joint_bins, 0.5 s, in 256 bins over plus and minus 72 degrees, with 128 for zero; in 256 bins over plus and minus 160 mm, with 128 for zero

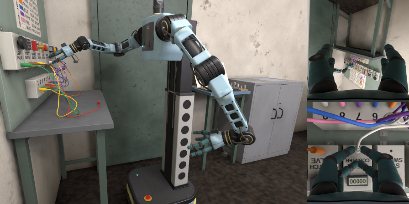R joints 49 63 -50 107 32 -50 -41, 641 -313 1087, 87 0 -49, -1 100 0, 8, tips 19 -12 130, 19 12 130, -19 5 127, -19 -5 128. L joints -14 50 -118 42 67 98 -97, 2 365 724, 64 -67 -39, 68 72 -12, 112, tips 19 66 131, 19 -66 131, -19 -66 131, -19 66 131. Torso joints 761. Base. Camera 467 991 1101, -36 -90 -24, -93 37 2

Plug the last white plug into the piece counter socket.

127 125 128 124 122 133 130 0 128 128 128 128 128 128 128 128 128 128 128 128 128 128 128 129 128 128 128 255 128 128 128 128 128 128 128 128 128 128 128 128 128 128 128 128
